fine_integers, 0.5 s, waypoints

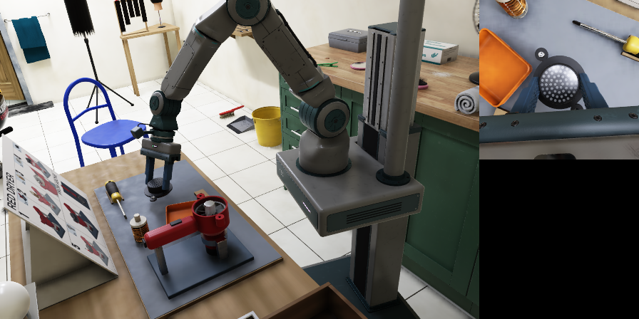R 554 -33 82, 30 27 -92, 67 -74 0, 55. Base. Camera 514 949 647, -18 -86 -48, -96 25 -9
55368,-3333,8226,-27421,-10499,-5708,5485,0,0,0

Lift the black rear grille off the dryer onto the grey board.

55478,-3687,4772,-27462,-10424,-5803,4484,4,0,2
